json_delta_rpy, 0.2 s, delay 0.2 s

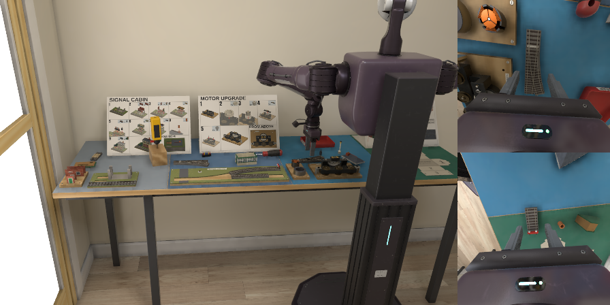R 322 -251 61, 0 -1 -100, 100 -2 0, 47. L 434 120 56, -1 0 -100, 100 4 -1, 59. Base. Camera -1256 697 792, 91 -10 -40, -10 -100 1

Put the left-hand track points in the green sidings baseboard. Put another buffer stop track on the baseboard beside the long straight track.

{"right": {"position": {"x": -0.4, "y": -0.1, "z": 0.2}}, "left": {"position": {"x": -0.4, "y": -0.1, "z": 0.2}}}
